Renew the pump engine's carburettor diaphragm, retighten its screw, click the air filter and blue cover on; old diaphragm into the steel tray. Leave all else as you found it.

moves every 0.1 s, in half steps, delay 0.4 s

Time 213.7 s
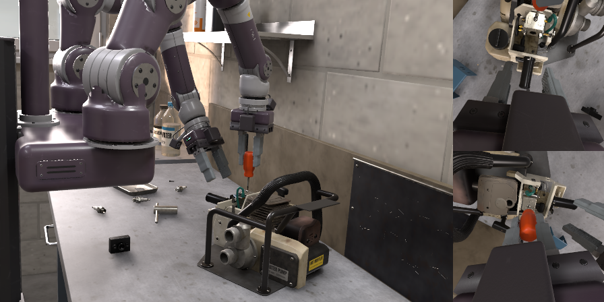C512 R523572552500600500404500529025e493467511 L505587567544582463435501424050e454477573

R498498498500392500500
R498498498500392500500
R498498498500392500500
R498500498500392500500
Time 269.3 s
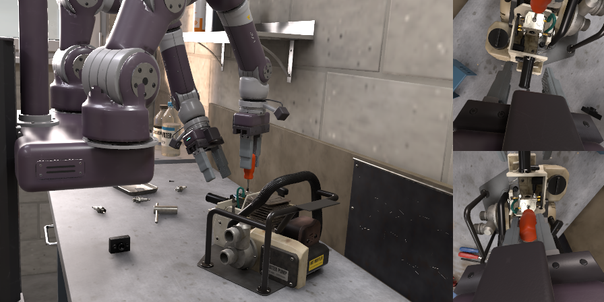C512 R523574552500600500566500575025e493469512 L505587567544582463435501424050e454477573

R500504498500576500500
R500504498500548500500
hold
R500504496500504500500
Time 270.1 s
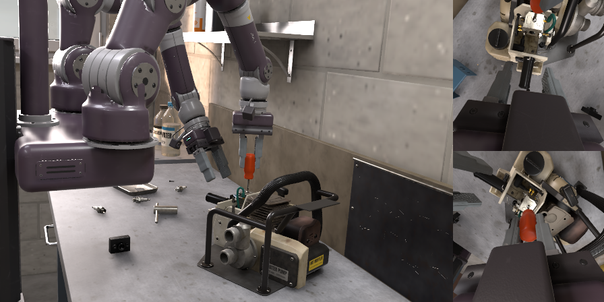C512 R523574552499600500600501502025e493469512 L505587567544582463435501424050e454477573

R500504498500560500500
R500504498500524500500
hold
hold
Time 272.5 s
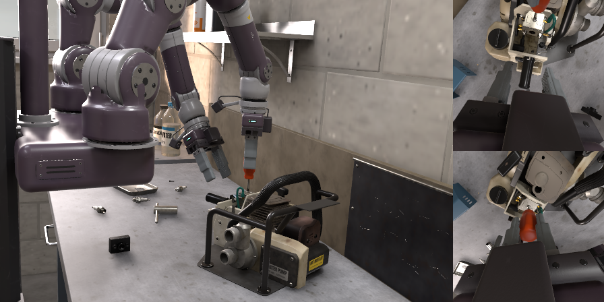C512 R523574552500600499494499400025e493469512 L505587567544582463435501424050e454477573

R498504498500478500500
R498504498500482500500
hold
hold
R498502498 L496494502
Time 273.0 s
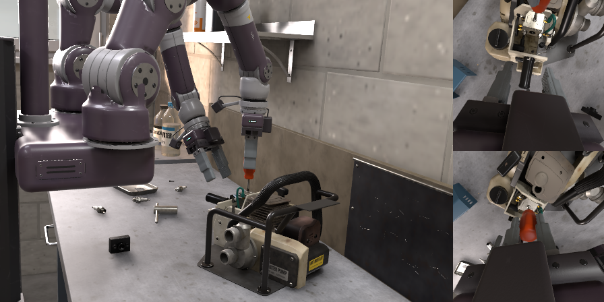C512 R523574552500600500499500400025e493469512 L505587567544582463435501424050e454477573

R498498498 L492488504
R498488498 L486476510
R498476498 L480466514498500500500
R492466498504498502500 L474458518
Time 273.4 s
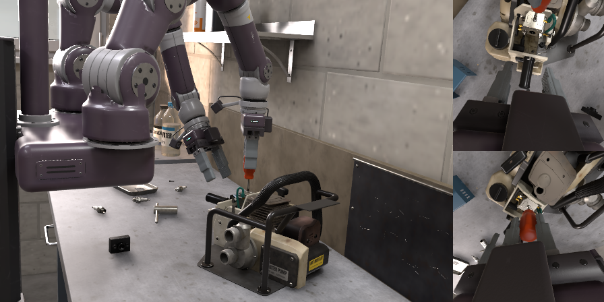C512 R523574552500600500505500400025e493469512 L505587567544582463435501424050e453477573

R484462500508494504500 L470454516500502500500
R468464500518486506500 L466452508498506498500
R452470502530478510500 L464454498496508496500e472468500
R434478501540470516500 L462454486492512496500
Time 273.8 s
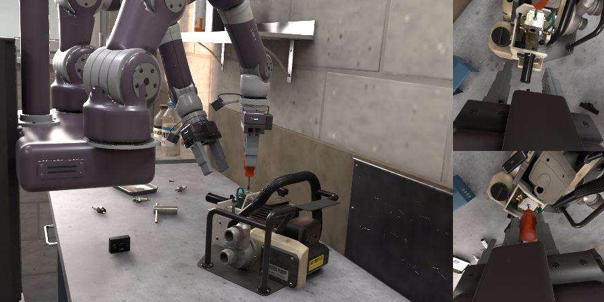C512 R523570552500600500505500400025e492466510 L501581570544582462435500424050e449471574

R424484501546464520500 L462454478490514494500
R418486499550460520500 L462456474490516492500
R416486499550460520500 L460456472492516492500
R424486501546466518500 L462462472492516494500
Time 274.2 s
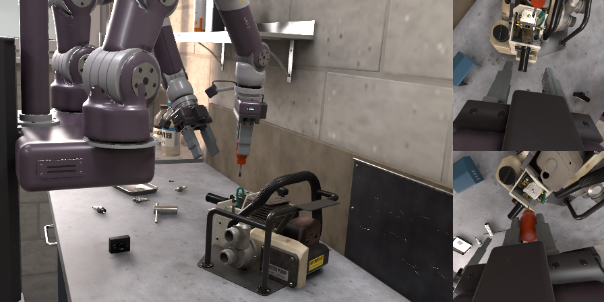C512 R515563553493598517517518403025e488459502 L494571572544580459432500427050e442464573

R436486502540470516500 L470470472492514494500
R454490500530478512500 L484486470492510496500
R472494500518486508500 L498502470494508498500
R486498500508494504500 L508518470
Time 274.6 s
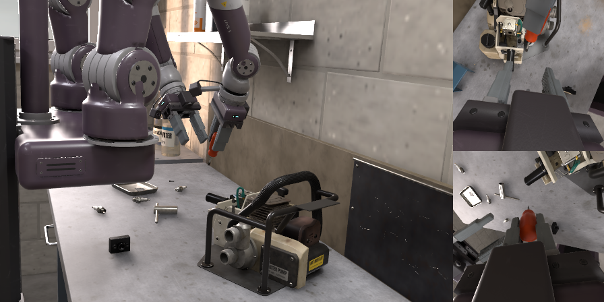C512 R497561554471584546538554425025e485460494 L486561567544574449424500435050e435459569

R496500498504498502500 L514526474
R498498498 L514526478
L512520482500500498500
L506512488
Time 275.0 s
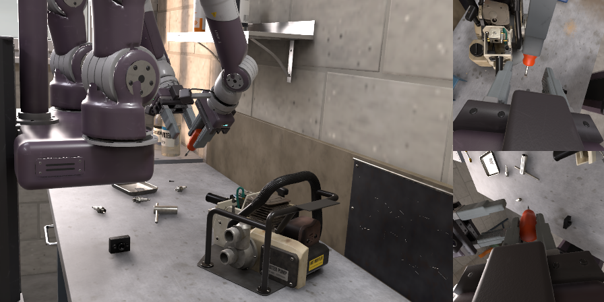C512 R489559554458572556543570443025e485462492 L483560560542571443420499440050e436460569

L502504494500500500460
L500500496500500500460
L500500498500500498460
L500500498502498498471
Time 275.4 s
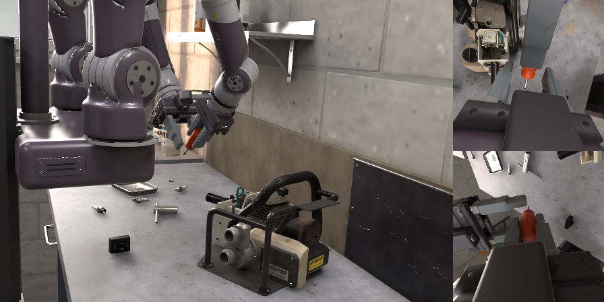C512 R489559554458571557543571444025e485462492 L486565556542571443419499441050e439463569

L498498498502500500500
L498498498500500500500
hold
hold
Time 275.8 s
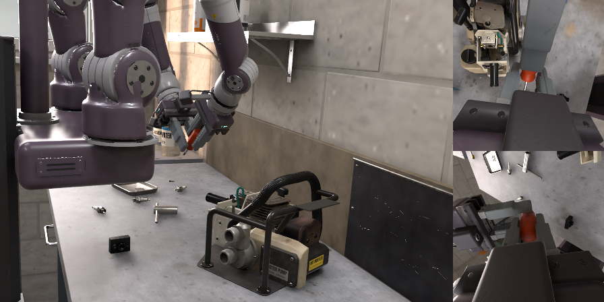C512 R489559554458571557543570444025e485462492 L487566556542570443419499441029e439463569

hold
hold
R500498498500500500521
hold
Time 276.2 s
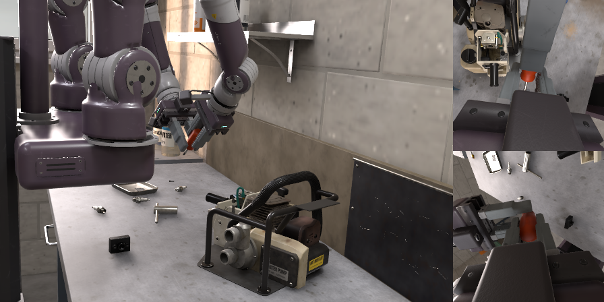C512 R488559554458571557543571444025e485462492 L487566556542571443420499441029e439463569

hold
hold
R500496496
R502492492
R508482484
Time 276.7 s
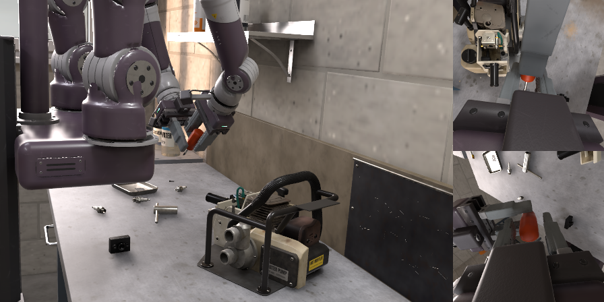C512 R489559554458571557543571444046e485462492 L487566556542571443420500440029e439463569

R516470476e502478484 Le498500500
R522466468498500500500 L500502504502498504500
R524468462494500496500 L502510512504494510500
R530476452486498490504 L508522526508486520500
R536486438478496482500 L512532546512478532500
